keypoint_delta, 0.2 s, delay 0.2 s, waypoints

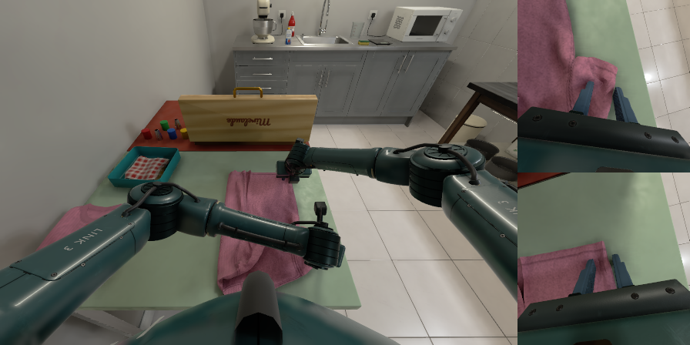R 114 530 540, 0 87 49, 100 0 0, 30. L 154 525 263, 20 88 44, 90 0 -43, 35. Base. Head 0 43. Camera 1347, 0 68 73, 100 0 0

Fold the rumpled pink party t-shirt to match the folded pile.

R499503501501499501501499501 L501505502501499499501499499 B499500500
